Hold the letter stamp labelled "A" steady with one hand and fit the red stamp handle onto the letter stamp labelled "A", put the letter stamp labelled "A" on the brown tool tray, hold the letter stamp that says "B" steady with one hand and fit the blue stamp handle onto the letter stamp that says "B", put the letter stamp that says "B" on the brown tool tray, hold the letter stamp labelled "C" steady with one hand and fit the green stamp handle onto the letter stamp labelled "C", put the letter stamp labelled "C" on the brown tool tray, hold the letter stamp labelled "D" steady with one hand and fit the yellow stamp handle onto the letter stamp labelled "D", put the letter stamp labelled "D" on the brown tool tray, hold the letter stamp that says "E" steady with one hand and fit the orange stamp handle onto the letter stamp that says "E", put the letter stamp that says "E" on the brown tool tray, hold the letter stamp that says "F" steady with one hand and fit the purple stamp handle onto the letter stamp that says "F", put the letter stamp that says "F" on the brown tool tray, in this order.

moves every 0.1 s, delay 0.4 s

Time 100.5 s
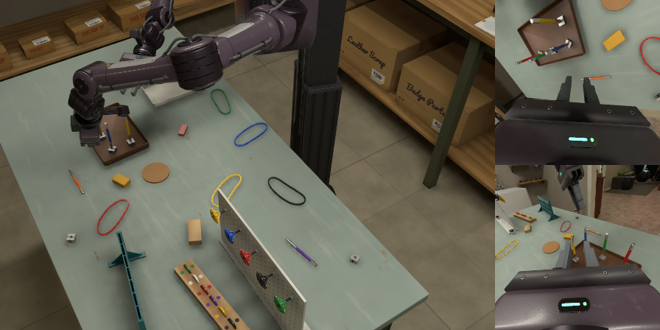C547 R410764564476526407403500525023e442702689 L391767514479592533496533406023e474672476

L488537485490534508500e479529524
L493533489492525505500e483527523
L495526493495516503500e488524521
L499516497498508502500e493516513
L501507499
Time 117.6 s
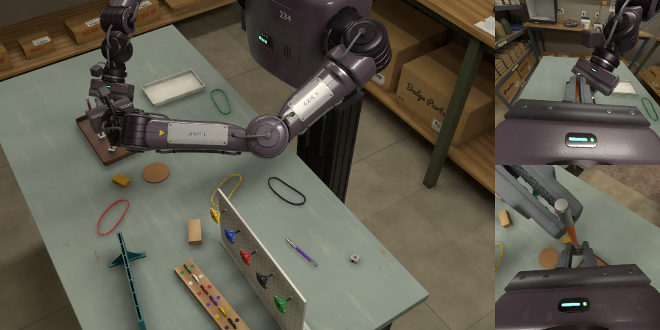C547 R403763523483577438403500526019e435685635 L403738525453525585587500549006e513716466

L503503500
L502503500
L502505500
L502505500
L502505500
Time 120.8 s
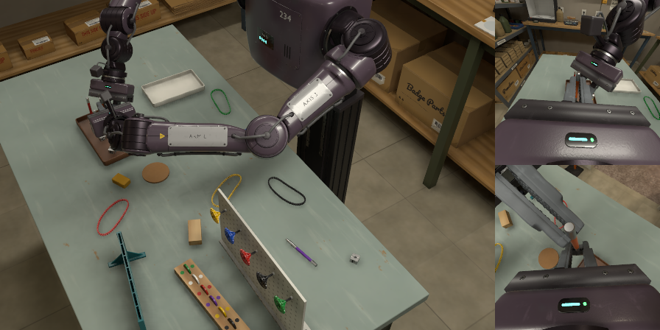C547 R403763523483577438403500526019e434685635 L403742526453525585587500549009e512716467

L502499500
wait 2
L505498495
R501498501 L508497490
R500497507500503500500 L511497484
R498496516500507500500 L513496481
R494498529500512500500 L512496484
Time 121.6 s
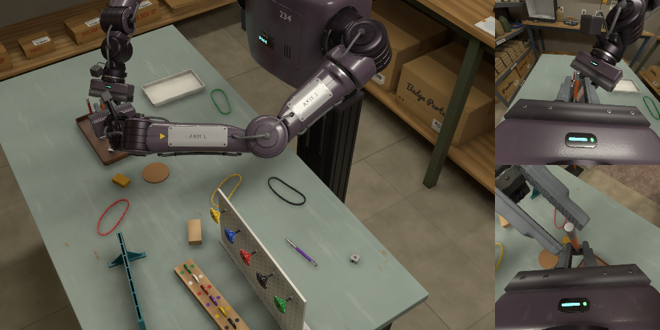C547 R403763523483577438403500526019e434685635 L403742526453525585587500549023e512716467

R492501541499516501500 L509497489
R489508551499520501500 L505498495
R487515555500523500500e530500524
R488523554500523500500 L502499500
R489529551500521500500
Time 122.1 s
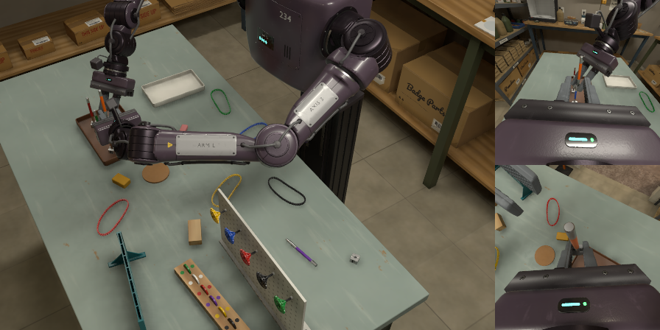C547 R400762535473577442409500542019e443685644 L409740516453525585587500549023e518717461

R490535547500519500500
R491538541500517500500
R493537531501513500500
R494534521501509501500
R496527510500505501500
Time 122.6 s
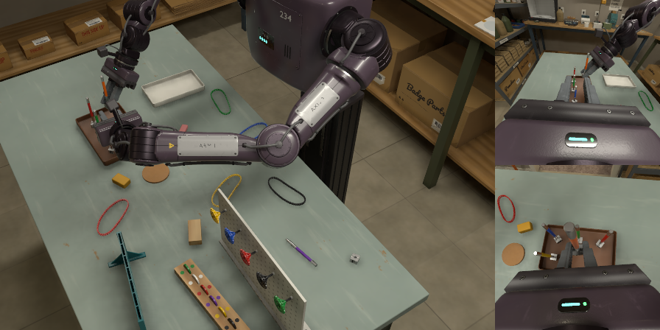C547 R392777565452577457434500575019e455683653 L409740516453525585587500549023e518717461

R498521503
R499514500
R500509500
R501505500
R502503500
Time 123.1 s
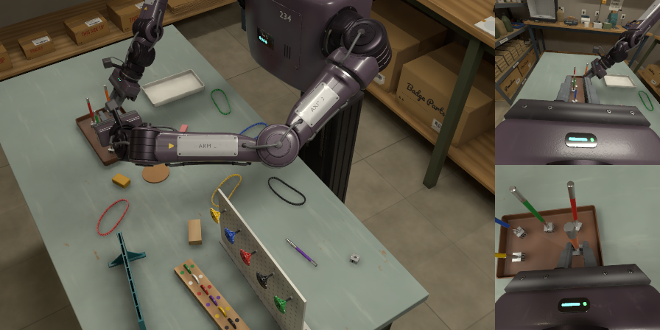C547 R389793575446577465446500584019e449684649 L409740516453525585587500549023e518717461

R502501500
hold
hold
R501500500500500500516
hold
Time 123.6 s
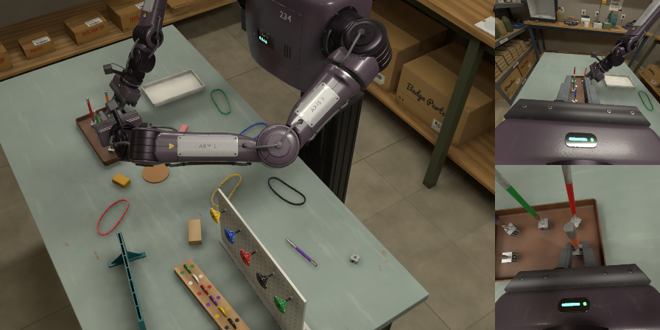C547 R388798574446576465446500584019e444686645 L409740516453525585587500549023e518717461

hold
hold
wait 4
R505494502 L502491500
R509488504 L502482500
R513479507e516489513 L502470500e497494499
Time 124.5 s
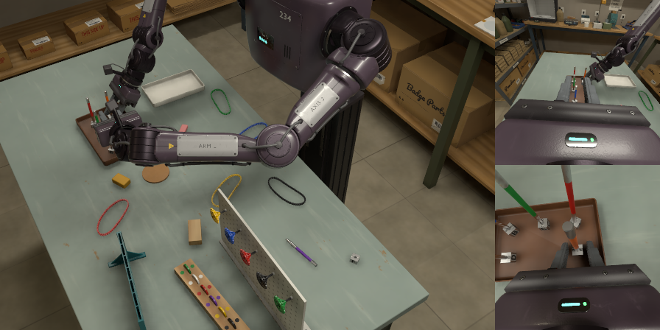C547 R388798574446577465446500584035e444686645 L409740516453525585587500549023e518717461

R515469509e525485517 L502460500e497486495
R514459509e535484521 L503455501
R511449505e539484520 L503456500
R507447503e536488515 L502467500
R502449501e531493511 L501478500
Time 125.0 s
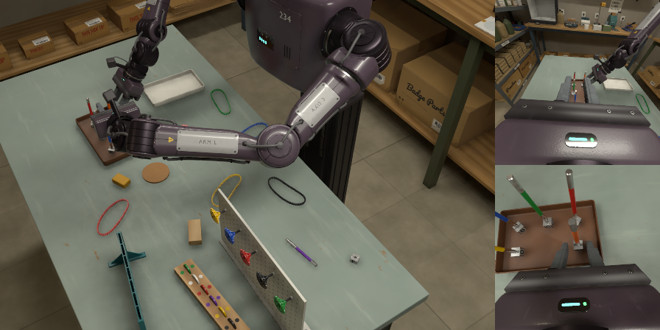C547 R393790578446577466446500584035e453681651 L409728516453525585587500549023e518714459

R501461500 L501490500
R500473499
R500486499
hold
hold
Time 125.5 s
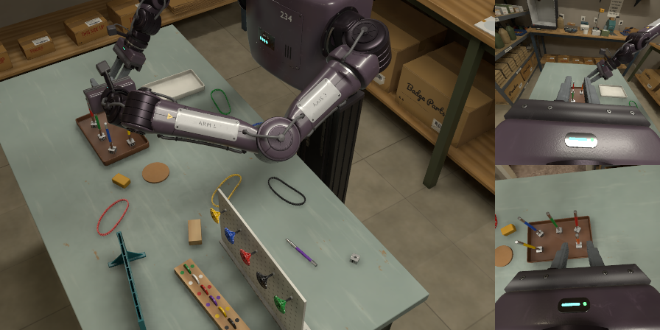C547 R396765579445576465446500584035e470675659 L409713516453525584587500549023e516709457

hold
hold
B499500505
B497501515
B496503526
B494504536
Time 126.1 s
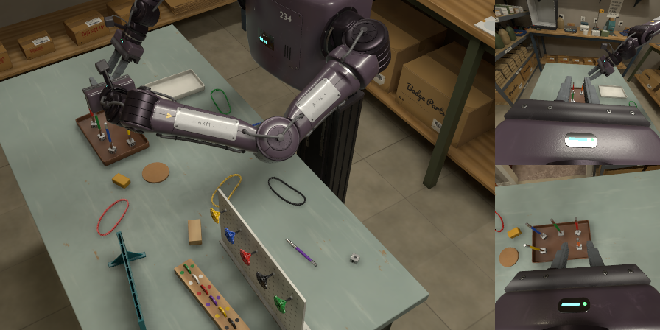C547 R396760579446577465446500584035e474675660 L409713516453525585587500549023e516709457

B493504545
B491505553
B490506560
B489506567
B488506572
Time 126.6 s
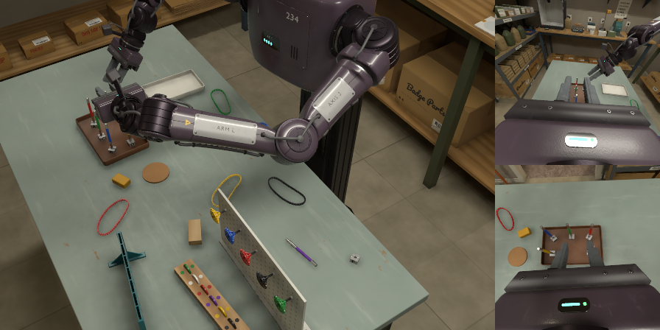C547 R397760563450576460437500578035e466675652 L417713502444525579581500558023e531709455

B487507575
B487507576
B487507577
B488507576
B488507574
